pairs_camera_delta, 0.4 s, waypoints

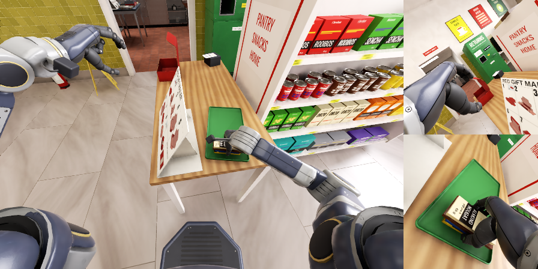R 119 62 630, 0 64 77, 5 -77 64, 50, tips 15 16 124, 21 81 125, 4 81 125, -13 81 121, -27 79 109. L -255 -231 407, 24 -6 97, -24 96 12, 62, tips 15 -8 124, 24 -85 125, 6 -85 125, -10 -41 66, -21 -39 60. Base. Head 0 50. Camera 1347, 0 -64 -77

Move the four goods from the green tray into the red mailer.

R: position x=-1 y=-30 z=-36 grip=-15 thumb thumb_x=+1 thumb_y=+27 thumb_z=-6 index index_x=+0 index_y=-16 index_z=-2 middle middle_x=+0 middle_y=-7 middle_z=-1 ring ring_x=+0 ring_y=-2 ring_z=+0 little little_x=+0 little_y=-1 little_z=+0 | L: position x=+0 y=+0 z=+0 grip=+1 thumb thumb_x=+0 thumb_y=+0 thumb_z=+0 index index_x=+0 index_y=+0 index_z=+0 middle middle_x=+0 middle_y=+0 middle_z=+0 ring ring_x=+0 ring_y=+0 ring_z=+0 little little_x=+0 little_y=+0 little_z=+0 | base forward=+0 left=+0 turn_left=+0.0 | head pan=-0.1 tilt=+0.0
